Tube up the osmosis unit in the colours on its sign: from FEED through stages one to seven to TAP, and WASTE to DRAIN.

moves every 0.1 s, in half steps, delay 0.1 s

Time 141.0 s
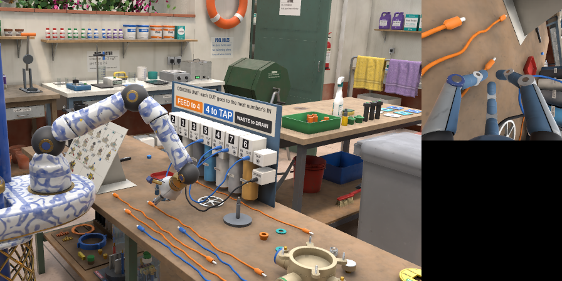C515 R454669668452561563550461577018t500483646i514509646m485508646e435568647

R482528521500496500500
R482530523
R485528517500498500500
R491522511
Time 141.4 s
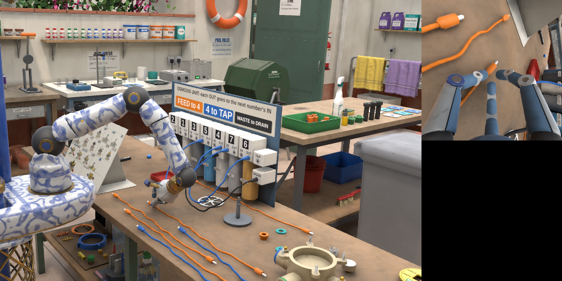C515 R450675672451561562549461578018t500483646i514509646m485508646e437571649

R496520506e505514510
R498518504t500502500i499499500m502499500
R498512502t500504500i497498500m504498500
R500512502
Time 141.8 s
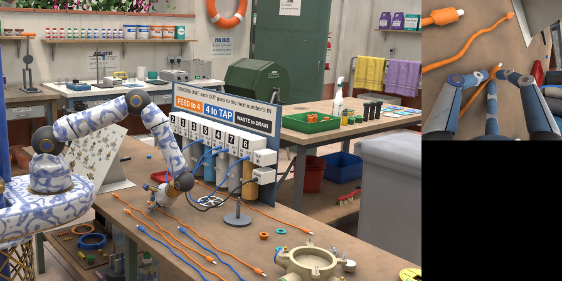C515 R449678673450561562549461578014t500487645i514509646m488509646e437573650

Rt500501502i497498501m502497501
Rt500500503i497498501m502496501
Rt500501502i496497500
R500508504t500502501i500499499m503495500
